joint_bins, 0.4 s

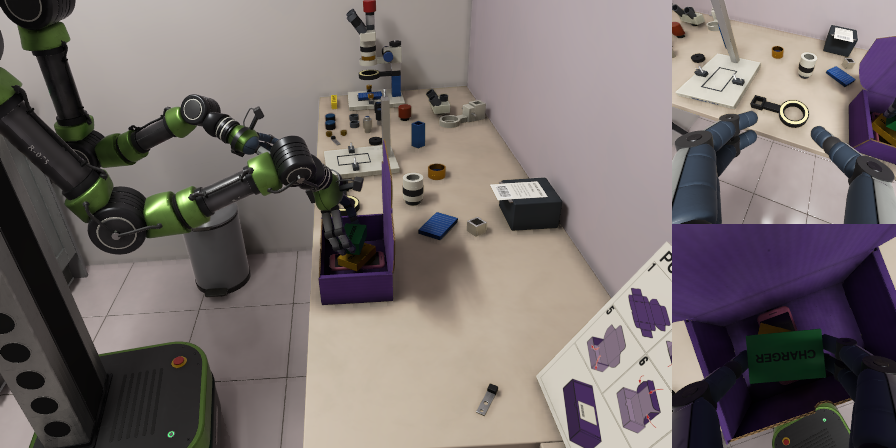R joints -2 18 89 28 -72 109, 679 -175 837, 34 -16 -93, -42 -91 0, 70, tips 0 -42 145, 12 45 147, -12 45 147. L joints -14 -9 122 30 -55 84, 572 93 917, 81 7 -58, 9 -100 0, 59, tips 0 39 145, 12 -37 147, -12 -37 147. Torso joints 582. Base. Camera 535 -1136 1482, 10 84 -53, 98 -16 -8

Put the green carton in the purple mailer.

128 127 122 129 134 125 150 128 119 129 128 137 128 128 136 128 128 128 128 128 128 128 119 128 128 128 128 128 128 128 128 128 128 128 128 128
